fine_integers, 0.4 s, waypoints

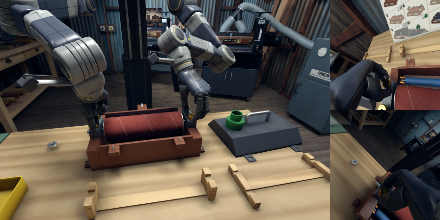R 487 -153 117, 0 1 -100, -98 -20 0, 21, tips 15 29 124, 24 65 126, 6 65 126, -10 41 66, -21 39 60. L 486 145 120, 1 -2 -100, -84 -55 0, 21, tips 14 -29 125, 24 -65 125, 6 -65 126, -10 -40 66, -21 -39 60. Base. Camera 936 -27 397, -86 16 -48, 19 98 0
48685,-15302,11678,-24260,19851,11,2098,1517,2901,12449,2407,6545,12557,642,6454,12565,-1000,4053,6603,-2115,3936,5977,48644,14472,12045,27517,-14856,290,2109,1430,-2861,12476,2375,-6450,12524,630,-6489,12580,-998,-4001,6603,-2139,-3910,5971,0,0,0

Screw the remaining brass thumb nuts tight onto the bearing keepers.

48705,-15324,11674,-21067,23219,40,300,1614,4602,11933,2282,5684,12333,637,5671,12188,-1000,4053,6303,-2115,3936,5678,48507,14515,11855,25113,-18737,-40,390,1609,-4158,12117,2302,-5878,12405,631,-5792,12348,-999,-4001,6353,-2089,-3910,5721,58,-2,0
